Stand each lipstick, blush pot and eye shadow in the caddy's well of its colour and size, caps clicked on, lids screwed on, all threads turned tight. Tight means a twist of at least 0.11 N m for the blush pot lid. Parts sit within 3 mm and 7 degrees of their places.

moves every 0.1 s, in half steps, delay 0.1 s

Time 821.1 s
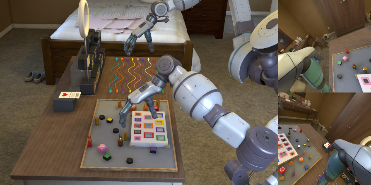C527 R508661690501600500407501463119t521486652i530630654m506630655e634566726 L505680541500600500593500537119t522514652i530370654m506370654e602663469

hold
R500496500e499492494 L500496500
R500488500e500474480 L500486500e495514509
R500476500e501458473 L500474500e492518517
R502464499e501450478 L502464499e493510519
R502454499e503450488 L502454499e496494520
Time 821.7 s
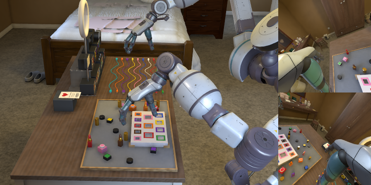C527 R508658690500600500407500463119t521486652i530630654m506630655e634562722 L505676541500600501593500537119t522514652i530370654m506370654e601665471

R501446502e506454495 L501446502e494488520
R501448502e506458499 L501448502498500501500e493484519
R500456500e504460500 L499454503e496480515
R500462500e503462501 L498462501e499476512
R500460500499500503500e503462501 L499462498e501476511
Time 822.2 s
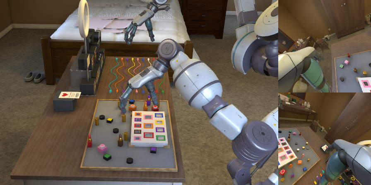C527 R508645690500600500407501463119t521486652i530630654m506630655e635550721 L505663541499600500593501537119t522514652i530370654m506370654e600662476

R500458500e503460501 L500458500e501474511
R500458500500500500500e500458500 L500458500e501472511
R500458500e500458500 L500458500e501472511
R500456500e500458500 L500456500e501472513
R500454500e503456501 L501454502e501470513
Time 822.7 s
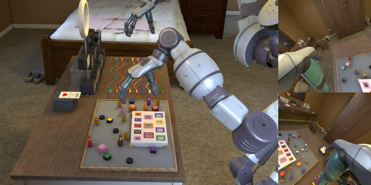C527 R508633690500600500407500463119t521486652i530630654m506630655e635539721 L505652541500600500593500537119t522514652i530370654m506370654e600655479

R500456500e500456500 L500454500e501468513
R500458500e500456500 L500458500e503470512
R500456500e502456499 L500458500e503470512
R500458500e502456499 L500458500e504470514
R500460500e499454498 L500460500e505472515
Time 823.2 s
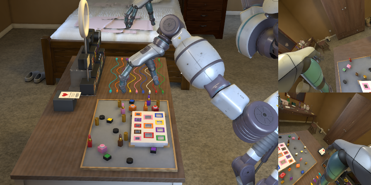C527 R508621690500600500407500463119t521486652i530630654m506630655e636528721 L505639541499600500593501537119t522514652i530370654m506370654e600646482

R500460500e497452499 L500460500e506474517
R500464500e495452498 L500464500e507476519
R497474499e491454500 L500476500e511482519
R497488499e488466499 Le508496518
R497498499e490484498 L497504499502500499500e503512516
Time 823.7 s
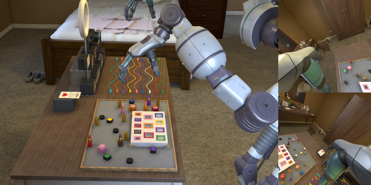C527 R508612690500600500407500463119t521486652i530630654m506630655e634515720 L505631541499600500593501537119t522514652i530370654m506370654e602639487

R497504499501500497500e495500498 Le498516510
R498500501e500502500
hold
hold
hold
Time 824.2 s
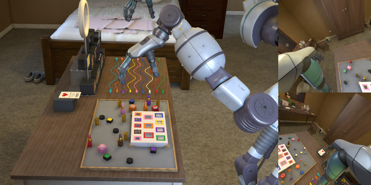C527 R507613690501600501407501463119t521486652i530630654m506630655e633513720 L505632541500600501593500537119t522514652i530370654m506370654e602641489

hold
Ri502500500m501500500 L498500501
Ri503500500m502500500
Ri503500500m503500500
hold
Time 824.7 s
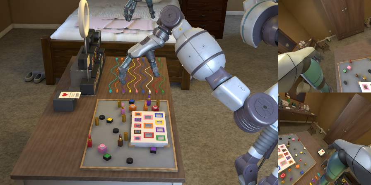C527 R508613690501600501407501463119t521486652i532629654m507630655e633513720 L505632541500600501593500537119t522514652i530370654m506370654e602641489

hold
hold
L500498500
Rt500501500i500496501m500498500 L501498497
R500496500t500505501i500492501m500495500 L504498489500498500500e506492489
Rt500508501i500489501m500492500 L510500475500496500500e514484474
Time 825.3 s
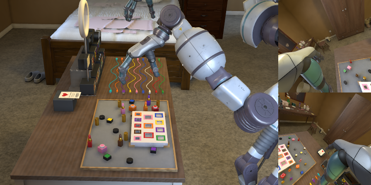C527 R508613690501600501407501463119t521487652i533627654m509629654e633513720 L505632540500600501593500537119t522514652i530370654m506370654e602641489

R502494499t500510501i501489500m500490500 L522498452500492500500e529478453
R501494497t500510501i501490500m500489500 L531498430500488500500e545470435
R501492497t500511500i500490500m500489500 L540498411500486500500e558470426
R502494499t500511500i500490500m500489500 L545498404500486500500e564480428
R502496499t500511500i500489500m500489500 L551498401500484500500e572472427
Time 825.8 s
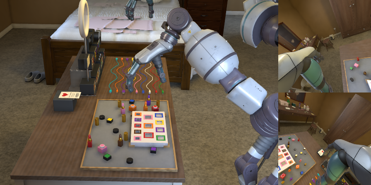C527 R508612690501600500407501463089t522503653i534610655m509614654e633513720 L512632524500600500589500546119t522514652i530370654m506370654e612636476

Rt500510500i500489500m500489500 L554498404500484500500e573476430
Rt500510500i500489500m500489500 L557496405500484500500e570488443
Rt500510500i500489500m500488500 L560502408501484497500e571500449
Rt500510500i500495500m500488500 L561498409502484499500e581474442
Rt500509500i500495500m500495500 L563500413500484500500e585470445
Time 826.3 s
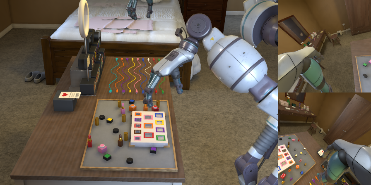C527 R508611690501600500407501463056t522518653i534593655m509596655e634513720 L527631499500600501581500558119t522514652i530370654m506370654e631632459

Rt500502500m500496500 L558498422499486498500e573484457
R500498500t500503500 L548496438500488500500e557494471
Rt500500499 L534500460
Rt500506499i500497499m500497499 L518500478499496498500
Rt500502500i500500499m500499500 L506502493
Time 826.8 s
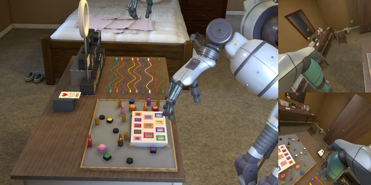C527 R508611690501600500407501463044t522525653i534589655m509590654e634513720 L541631482499600500575500566119t522514652i530370654m506370654e650628448

Rt500502500i500499500m500499500
Ri500502500m500501500
L502500499
Ri500501500
Rt500499500
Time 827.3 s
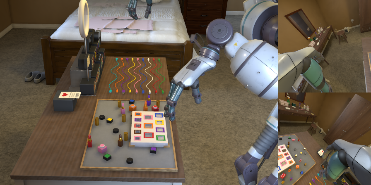C527 R508611690501600501407501463042t522527653i534589654m509590654e634513720 L541631482500600500575500567119t522514652i530370654m506370654e649628448

hold
R497502499498500501500
R496504495496500502500
R496506491495498503500
R493508486493498503500
